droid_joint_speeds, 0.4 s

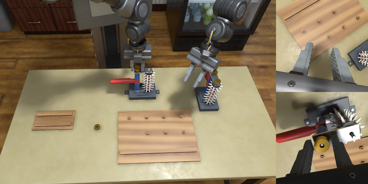R joints 122 -12 -119 115 -45 15 -127, 366 34 940, 0 0 -100, 30 95 0, 33. L joints 113 46 -114 114 -47 7 -79, 545 198 999, 25 -44 -86, -87 -50 0, 32. Torso joints 706. Base. Camera 1020 -176 1672, -57 19 -80, 29 96 2

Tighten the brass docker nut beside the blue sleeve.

[-0.11, 0.06, 0.13, -0.01, -0.21, -0.03, 1.89, 1.00, 0.00, 0.00, 0.00, 0.00, 0.00, 0.00, 0.00, 0.70, -0.001, 0.000, 0.000, 0.000]
